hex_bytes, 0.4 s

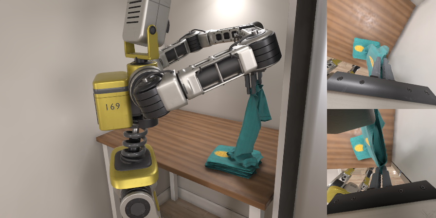R 314 262 963, 11 99 -2, 87 -10 -48, 6. L 378 256 1080, 14 99 4, 87 -11 -48, 7. Base. Camera 1424, -2 31 95, 100 6 0

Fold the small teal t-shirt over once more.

80E8906D77C0821801F4D81788F6DA7B882B7E7EF1800800800
